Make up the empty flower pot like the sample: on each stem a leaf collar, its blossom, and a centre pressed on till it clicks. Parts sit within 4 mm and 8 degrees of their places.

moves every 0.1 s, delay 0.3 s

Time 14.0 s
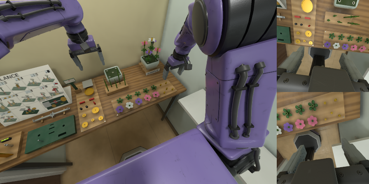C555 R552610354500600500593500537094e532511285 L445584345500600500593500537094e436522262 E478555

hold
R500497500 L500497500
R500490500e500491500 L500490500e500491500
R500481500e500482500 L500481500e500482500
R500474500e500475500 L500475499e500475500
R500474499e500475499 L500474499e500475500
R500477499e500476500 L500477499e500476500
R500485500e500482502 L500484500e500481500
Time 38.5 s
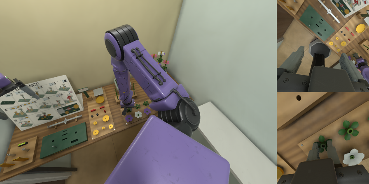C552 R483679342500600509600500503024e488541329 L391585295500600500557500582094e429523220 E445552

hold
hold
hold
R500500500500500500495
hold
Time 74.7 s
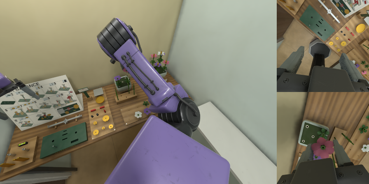C552 R478630400505600507580500439053e486537323 L391585295500600500557500582094e429523220 E445552

R500508499
hold
hold
hold
hold
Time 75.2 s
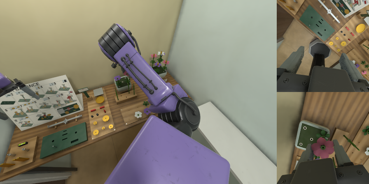C552 R479639400505600507580500440053e485540325 L391585295500600500557500582094e429523220 E445552

R500506500
R500511500
R500513499
R500511499
hold
hold
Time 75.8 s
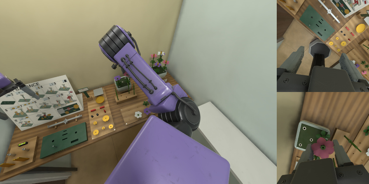C552 R478641400505600507580500439053e485542326 L391585295500600500557500582094e429523220 E445552

hold
R500500500
hold
R500500500500500500510
R500500500500500500508
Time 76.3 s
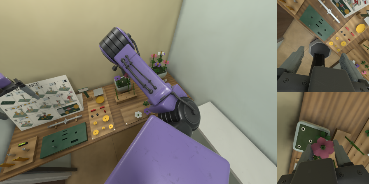C552 R478644400505600507580500439053e485543327 L391585295500600500557500582094e429523220 E445552

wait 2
R500498500
R500491500e498498496
R502483499
R508479498
R517480495500499499461
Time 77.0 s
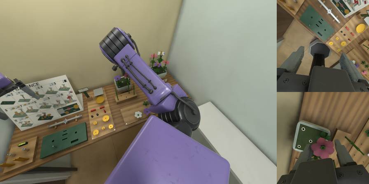C552 R478644400505600507580500440061e485543327 L391585295500600500557500582094e429523220 E445552

R533488492500498500500
R548498488500496500500
R557506486500495500500
R559510485500494500500
R559513485500493499500e523488509
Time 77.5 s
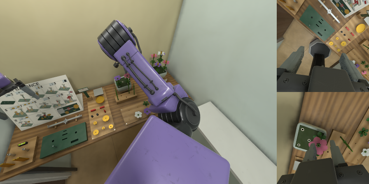C552 R485636399505600507580500441023e487537324 L391585295500600500557500582094e429523220 E445552

R558515485500493499500e525491512
R558516485499493499500e528493515
R558518485499492500500e534494517
R557519485500492500500
R557521485500492500500
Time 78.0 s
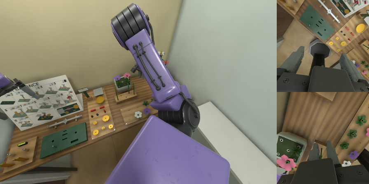C552 R512641392504600508586501449022e498529327 L391585295500600500557500582094e429523220 E445552

R556522485500493499500
R555524485500493499500
R554526486500493499500
R552529486500493500500
R549533487500494500500
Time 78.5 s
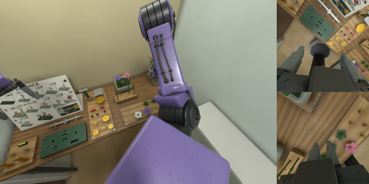C552 R539650385503600508592500460022e516528336 L391585295500600500557500582094e429523220 E445552

R544536489501495500500
R531533492501496499500
R518526495
R507514498
hold
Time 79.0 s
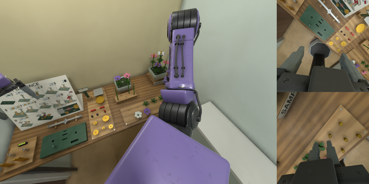C552 R563665379502600508595501470022e541535343 L391585295500600500557500582094e429523220 E445552

hold
R500500500
R500500500
R500502500
R498508500
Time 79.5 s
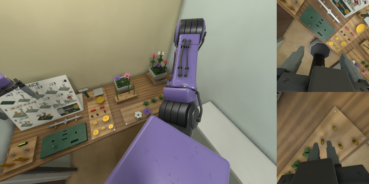C552 R568672378503600509596500472022e547540345 L391585295500600500557500582094e429523220 E445552

R497516499
R498519499
R499517499
R500511500
hold
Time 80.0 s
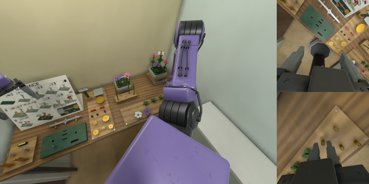C552 R567674378503600509596500472022e548543346 L391585295500600500557500582094e429523220 E445552

R499501500
hold
R500500500500500500478
hold
hold
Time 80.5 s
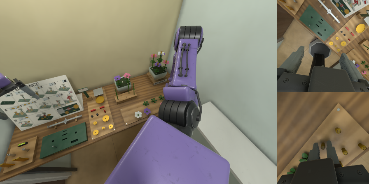C552 R567680378503600509596500472022e549547348 L391585295500600500557500582094e429523220 E445552

hold
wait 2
R500492499
R499484500
R493475501
R485471502
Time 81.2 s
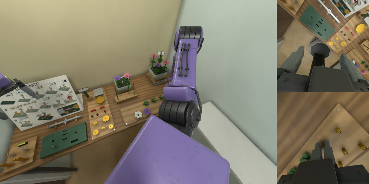C552 R567680378503600509596500472011e549547348 L391585295500600500557500582094e429523220 E445552

R471468504
R460467505
R452468506
R449469507
R448471507
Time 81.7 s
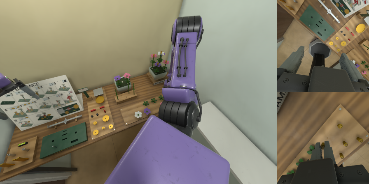C552 R562669379503600509596500472011e542537344 L391585295500600500557500582094e429523220 E445552

R448472507499500501500e451486480
R448473507
R447474507
R446474508
R446475508
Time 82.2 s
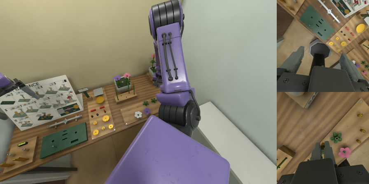C552 R538654382503600509596500472011e519528337 L391585295500600500557500582094e429523220 E445552

R446476508
R446477507
R445477508
R445478508
R445480509
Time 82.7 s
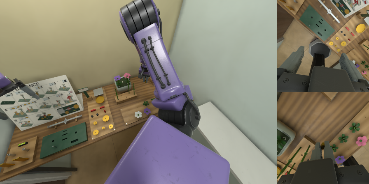C552 R515643385503600508596500472011e501525325 L391585295500600500557500582094e429523220 E445552

R444481508
R443483508e479512490
R443486508
R444492508
R448498508
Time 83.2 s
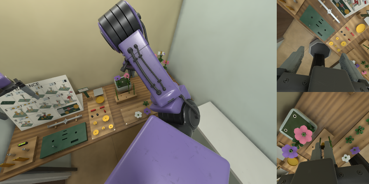C552 R487632389503600508596500472011e490527318 L391585295500600500557500582094e429523220 E445552

R462506506
R478512504
R491510501
R498505500
hold
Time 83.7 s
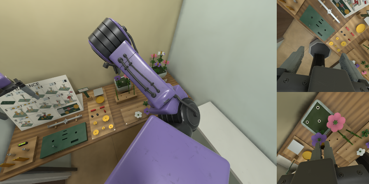C552 R463629392503600508596500472011e482535317 L391585295500600500557500582094e429523220 E445552

hold
hold
R500506500
R500511500
R500515499
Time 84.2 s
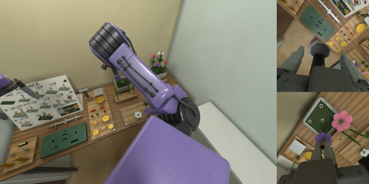C552 R460632393502600508596500472011e481537318 L391585295500600500557500582094e429523220 E445552

R500514499
R500511500
R500507500
R500504500
hold
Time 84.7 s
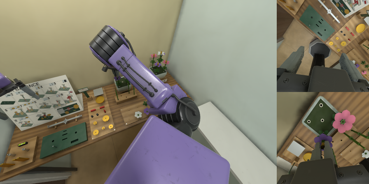C552 R460637393502600508596500472011e481540319 L391585295500600500557500582094e429523220 E445552

hold
hold
R501499500
R501495500
R500489500
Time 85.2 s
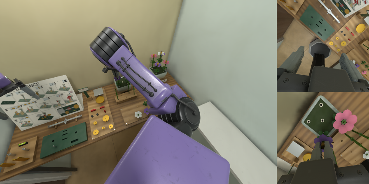C552 R459638393502600508596500472011e480540320 L391585295500600500557500582094e429523221 E445552

R500485500
R500486499
R500489499
R500494500
hold
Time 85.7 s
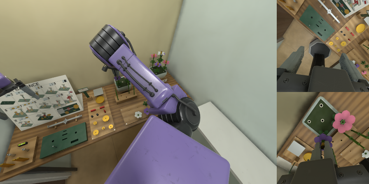C552 R460635393502600508596500472011e481538318 L391585295500600500557500582094e429523220 E445552

hold
hold
hold
R500505499
R500511499
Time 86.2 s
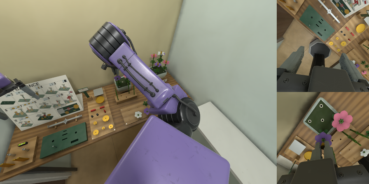C552 R460632393502600508596500472011e482537318 L391585295500600500557500582094e429523220 E445552

R500515500e495509501
R500514500
R500511500
R500507500
R500504500
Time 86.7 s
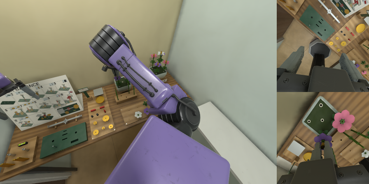C552 R460635393502600508596500472011e481539319 L391585295500600500557500582094e429523220 E445552

hold
R500503500
hold
hold
R501499500
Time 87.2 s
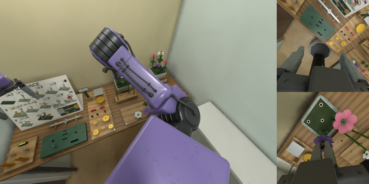C552 R459638393502600508596500472011e480541320 L391585295500600500557500582094e429523221 E445552

R501495500
R500489500
R500485500
R500486499
R500489500
R500494500
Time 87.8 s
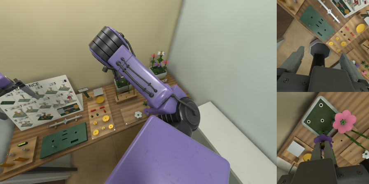C552 R460636393502600508596500472011e481539318 L391585295500600500557500582094e429523220 E445552

hold
hold
hold
hold
hold
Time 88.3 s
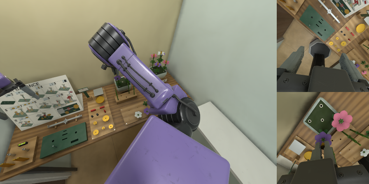C552 R460632393502600508596500472011e481537318 L391585295500600500557500582094e429523220 E445552

R500501500
R500506499
R500511498
R500514498
R500514499
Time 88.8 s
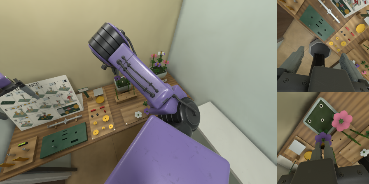C552 R460632393502600508596500472011e481537318 L391585295500600500557500582094e429523220 E445552

R500511500
R500507500
R500504500
hold
hold
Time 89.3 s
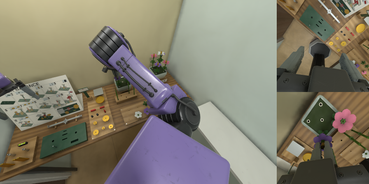C552 R460637392502600508596500472011e480540319 L391585295500600500557500582094e429523220 E445552

hold
R500501500
R500502500
R500505500
R500508500
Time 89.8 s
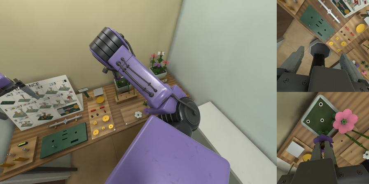C552 R460638392502600508596500472011e480540319 L391585295500600500557500582094e429523220 E445552

R500509500
R500511500
hold
R500509501
R501505501
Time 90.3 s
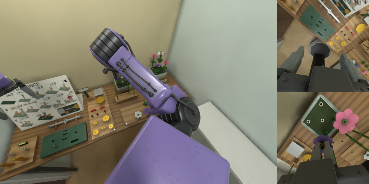C552 R459639393502600509596501472011e480541321 L391585295500600500557500582094e429523221 E445552

R501500500
R501499500
hold
hold
hold
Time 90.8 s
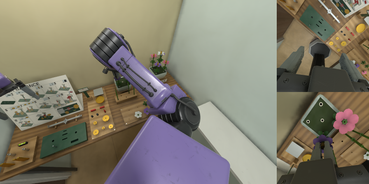C552 R460639392502600508596500472011e480541320 L391585295500600500557500582094e429523220 E445552

hold
hold
hold
R500500500500500500509
R500500500500500500510
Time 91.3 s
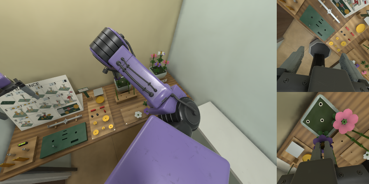C552 R460639392502600508596500472011e480541320 L391585295500600500557500582094e429523220 E445552

R500500500500500500507
R500498500
R500492500
R502485500
R512483499
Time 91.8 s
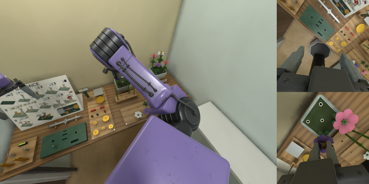C552 R460639392502600508596500472018e480541320 L391585295500600500557500582094e429523220 E445552

R526486499500500500504e507485495
R543493497500499500500
R554500496
R560506493500498500500
R561509491
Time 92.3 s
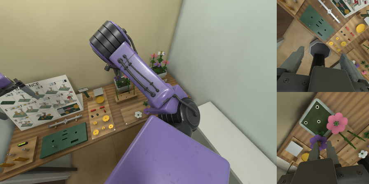C552 R466634392502600508596500472022e482536318 L391585295500600500557500582094e429523220 E445552

R560510489500498499500
R559511488
R559513486500498499500e523490510
R558514485
R558515484500498500500
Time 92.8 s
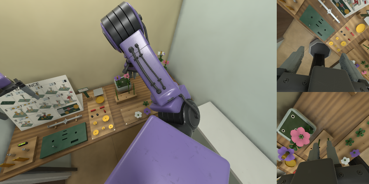C552 R494637389502600509597500475022e492528320 L391585295500600500557500582094e429523220 E445552

R557515483500498500500
R557517481500498499500
R556518480500498499500
R555518479
R554519479500498500500
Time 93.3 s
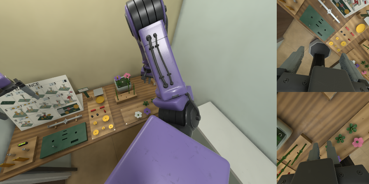C552 R521644381501600509598501478022e506523326 L391585295500600500557500582094e429523220 E445552

R553521477
R553522476500498499500
R551524475500498499500
R550526474
R546530474500499500500
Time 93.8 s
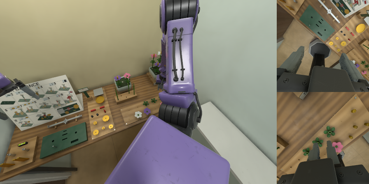C552 R545652373501600509598501481022e529522333 L391585295500600500557500582094e429523220 E445552

R541532476500499499500
R529530482500499499500
R517525489
R507515495
hold
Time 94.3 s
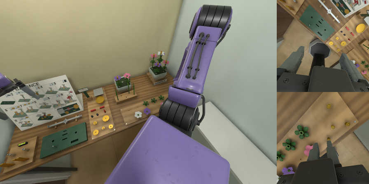C552 R567665361501600509599501483022e555530336 L391585295500600500557500582094e429523220 E445552

hold
R500499500500500500500
hold
hold
R499509500
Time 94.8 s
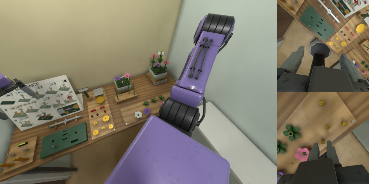C552 R572672358502600508599500484022e562535337 L391585295500600500557500582094e429523220 E445552

R498517500
R498520500
R499516500
R500510500
R500505499
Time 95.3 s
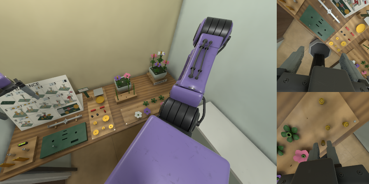C552 R571676358502600508599500484022e563538338 L391585295500600500557500582094e429523220 E445552

hold
hold
hold
R500500500500500500478
hold
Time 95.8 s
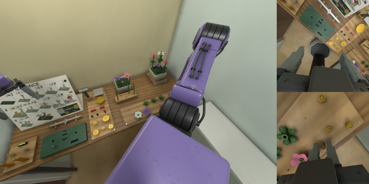C552 R571680358502600508599500484022e565542340 L391585295500600500557500582094e429523220 E445552

hold
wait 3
R500492500
R499483500e487485498
R493475503
R485471506
